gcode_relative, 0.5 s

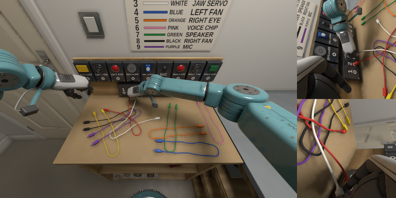R 633 74 58, 62 -1 -78, 1 100 0, 0, tips 16 38 124, 16 58 126, 6 36 72. L 490 267 197, 35 24 -91, -58 82 0, 11, tips 16 -28 124, 15 -65 125, 7 -43 74. Base. Head 0 46. Camera 178 0 494, 70 0 -72, 0 -100 0

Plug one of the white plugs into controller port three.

T1 G91 G1 X-13.8 Y1.2 Z-0.7 A0.0 B-1.8 C3.2 S0.0
T2 G91 G1 X0.0 Y0.0 Z0.0 A0.0 B0.0 C0.0 S10.8
